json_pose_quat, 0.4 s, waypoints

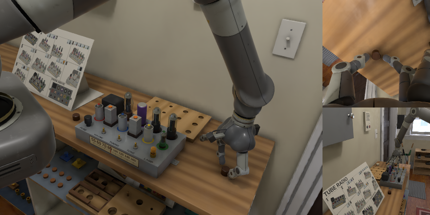R 637 -144 33, 2 5 -100, 37 93 5, 37, tips 0 -31 175, 30 125 157, 0 29 178, -30 122 159. Base. Camera 53 -463 610, 57 63 -52, 77 -63 7
{"arm": {"position": [0.637, -0.144, 0.033], "rotation": [0.003, 0.187, 0.982, 0.026], "gripper": 0.037, "thumb": [0.000, -0.031, 0.175], "index": [0.030, 0.125, 0.157], "middle": [0.000, 0.029, 0.178], "ring": [-0.030, 0.122, 0.159]}, "base": [0.000, 0.000, 0.000]}

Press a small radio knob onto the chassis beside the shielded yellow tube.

{"arm": {"position": [0.637, -0.144, 0.024], "rotation": [0.005, 0.187, 0.982, 0.026], "gripper": 0.035, "thumb": [0.000, -0.029, 0.176], "index": [0.030, 0.124, 0.157], "middle": [0.000, 0.027, 0.179], "ring": [-0.030, 0.124, 0.157]}}
